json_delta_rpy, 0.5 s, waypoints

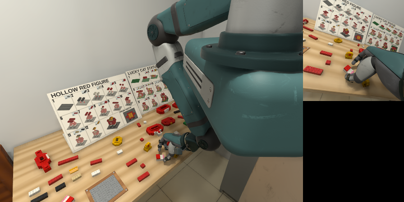R 242 239 42, -4 40 -92, 91 40 14, 23, tips 15 21 124, 16 73 125, 6 43 74. Base. Camera -198 259 533, 88 4 -47, 3 -100 -3

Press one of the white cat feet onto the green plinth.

{"arm": {"position": {"x": 0.6, "y": -3.8, "z": -6.0}, "rotation": {"roll": 8.5, "pitch": 12.1, "yaw": -13.8}, "thumb": {"thumb_x": 0.1, "thumb_y": -0.3, "thumb_z": 0.0}, "index": {"index_x": -0.2, "index_y": 0.7, "index_z": 0.2}, "middle": {"middle_x": 0.0, "middle_y": 0.1, "middle_z": -0.2}}}
